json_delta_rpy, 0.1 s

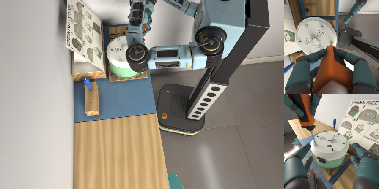R 426 -143 1029, 35 86 -38, 92 -38 0, 100, tips 19 -58 131, 19 59 131, -19 58 131, -19 -58 131. L 390 -8 1103, -1 0 -100, -96 -29 1, 18, tips 20 17 128, 19 -17 129, -19 -16 129, -19 18 130. Base. Camera 242 768 1971, 7 -42 -90, -98 -19 2

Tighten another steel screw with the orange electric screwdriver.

{"left": {"grip": 0.03}}
